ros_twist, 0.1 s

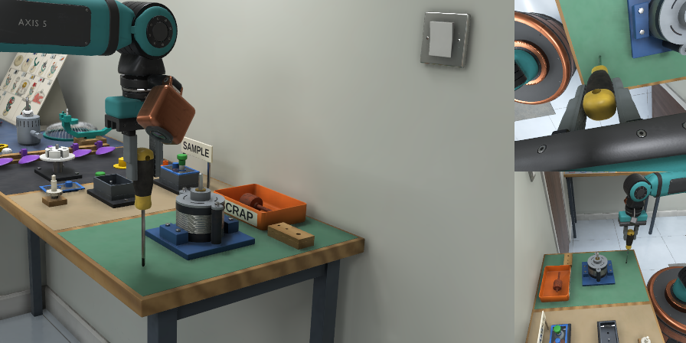R 504 -108 168, 1 0 -100, 95 -31 1, 32. Camera -278 -803 442, 83 51 -25, 53 -85 4

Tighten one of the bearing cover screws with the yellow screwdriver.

twist: {linear: {x: 0.000, y: 0.000, z: 0.000}, angular: {x: 0.00, y: 0.00, z: 0.00}}
gripper: {position: 0.022}
